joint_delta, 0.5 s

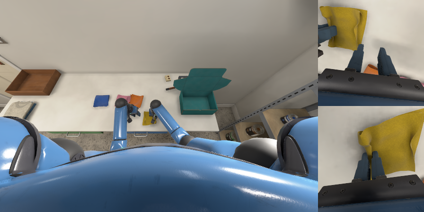R joints -35 11 78 3 -87 35, 424 35 14, 0 6 -100, 0 100 6, 10. L joints 3 -4 105 15 -97 -1, 422 180 72, 7 -24 -97, 0 97 -25, 34. Torso joints 786. Base. Head 0 63. Camera 92 0 872, 46 0 -89, 0 -100 0

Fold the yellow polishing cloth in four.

R495500506497495505495 L500500500500500500500 B500500500
